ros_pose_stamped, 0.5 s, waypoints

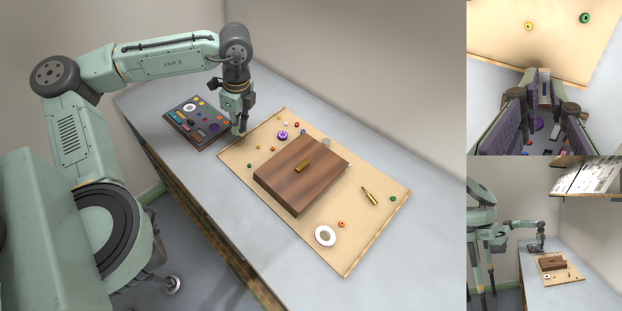R 595 187 92, 0 -1 -100, -93 -37 0, 13. Base. Camera 330 -181 587, 32 48 -81, 81 -59 -3
pose: {position: {x: 0.5951, y: 0.1871, z: 0.0924}, orientation: {x: 0.829, y: -0.559, z: 0.002, w: 0.002}}
gripper: {position: 0.0130}
base: {forward: 0.0000, left: 0.0000, turn_left: 0.000}

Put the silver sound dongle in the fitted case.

pose: {position: {x: 0.5353, y: 0.2840, z: 0.0687}, orientation: {x: 0.756, y: -0.654, z: -0.002, w: 0.000}}
gripper: {position: 0.0002}
